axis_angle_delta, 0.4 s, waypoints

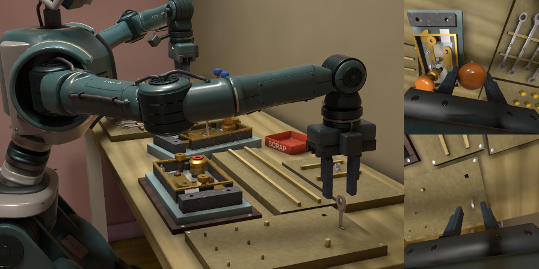R 554 -443 74, 0 0 -100, 99 14 1, 36. L 340 232 148, 0 0 -100, -20 98 0, 51. Base. Camera 201 -1373 460, 11 96 -27, 99 -13 -3

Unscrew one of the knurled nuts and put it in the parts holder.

right position: -4.4 3.4 0.9; rotation: 0.01 0.01 -1.00 35.9
left position: 0.0 0.0 0.1; gripper: 4.1
